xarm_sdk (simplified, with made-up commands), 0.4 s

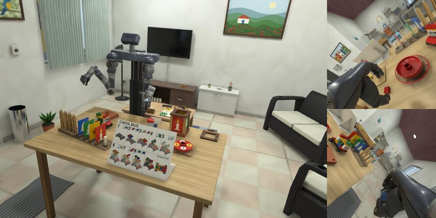R 350 -374 242, 46 -14 -88, 87 28 41, 20, tips 16 22 107, 17 72 108, 6 43 74, -10 40 66, -21 39 59. L 453 352 143, 36 12 -92, -92 -9 -37, 54, tips 15 -12 124, 24 -81 125, 7 -81 125, -10 -40 66, -21 -39 60. Base. Camera 2145 1109 906, -88 -30 -37, -35 94 6
right.set_servo_cartesian([349.5, -374.0, 241.7, 155.1, 14.5, 101.4])
right.set_gripper_position(181)
right.move_thumb(16.5, 22.0, 106.6)
right.move_index(16.7, 71.5, 107.6)
right.move_middle(6.3, 43.3, 73.8)
right.move_ring(-9.9, 40.0, 65.9)
right.move_little(-21.4, 39.1, 59.5)
left.set_servo_cartesian([453.4, 352.1, 143.2, -158.0, 4.7, -82.6])
left.set_gripper_position(475)
left.move_thumb(14.6, -12.4, 123.8)
left.move_index(23.7, -81.1, 125.1)
left.move_middle(6.6, -80.9, 124.8)
left.move_ring(-9.7, -39.9, 66.0)
left.move_little(-21.2, -39.4, 59.6)
base.move(0.0, 0.0, 0.0)

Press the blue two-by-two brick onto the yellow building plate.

right.set_servo_cartesian([349.6, -373.4, 241.9, 155.2, 14.5, 101.4])
right.move_index(16.3, 71.9, 108.4)
right.move_middle(6.3, 43.3, 73.9)
right.move_little(-21.1, 39.1, 59.6)
left.set_servo_cartesian([430.9, 435.5, 107.8, -173.9, 3.0, -87.3])
left.set_gripper_position(477)
left.move_thumb(14.7, -12.1, 123.8)
left.move_index(23.7, -81.3, 125.1)
left.move_middle(6.5, -81.0, 124.8)
left.move_ring(-9.7, -39.8, 66.0)
left.move_little(-20.9, -39.5, 59.6)
base.move(0.0, 0.1, 0.0)
